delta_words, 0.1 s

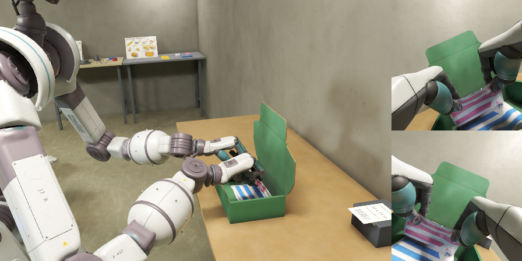R 181 557 970, 62 73 30, 73 -67 12, 0, tips 21 44 154, 25 63 154, 9 55 80. L 158 559 1085, 68 73 -8, -73 67 -12, 0, tips 21 -46 155, 25 -64 155, 9 -56 78. Base. Camera 666, -2 36 93, 100 5 0

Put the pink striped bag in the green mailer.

R left 18 down 14 near 3 tipnear 1 tipleft 7 open 1t501510497i501493498m500500502 L left 17 down 13 near 2 tipnear 1 tipleft 7t502486496i502511496m500500500 B500500500
